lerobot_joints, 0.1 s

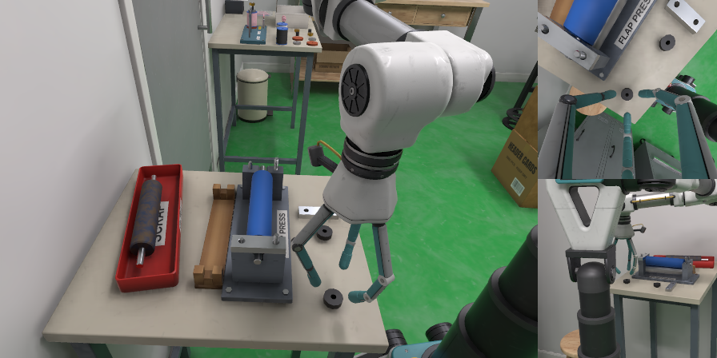R joints 75 27 -99 124 70 -85 -78, 411 11 57, 0 0 -100, -100 6 0, 49, tips 0 -31 200, 27 15 200, -26 15 200. Torso joints 451. Camera 569 295 468, -14 -79 -60, -99 14 3
{"j1.pos": 75.4, "j2.pos": 27.2, "j3.pos": -99.1, "j4.pos": 123.9, "j5.pos": 69.8, "j6.pos": -84.7, "j7.pos": -77.7, "grip.pos": 28, "thumb_x.pos": 0.0, "thumb_y.pos": -31.1, "thumb_z.pos": 199.9, "index_x.pos": 26.8, "index_y.pos": 15.4, "index_z.pos": 199.9, "middle_x.pos": -26.1, "middle_y.pos": 14.9, "middle_z.pos": 199.7, "t1.pos": 450.8}

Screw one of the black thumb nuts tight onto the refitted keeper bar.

{"j1.pos": 75.0, "j2.pos": 27.2, "j3.pos": -99.4, "j4.pos": 123.5, "j5.pos": 69.2, "j6.pos": -84.4, "j7.pos": -77.8, "grip.pos": 28, "thumb_x.pos": 0.0, "thumb_y.pos": -30.9, "thumb_z.pos": 199.9, "index_x.pos": 26.6, "index_y.pos": 15.2, "index_z.pos": 199.9, "middle_x.pos": -26.7, "middle_y.pos": 15.4, "middle_z.pos": 200.2, "t1.pos": 450.8}
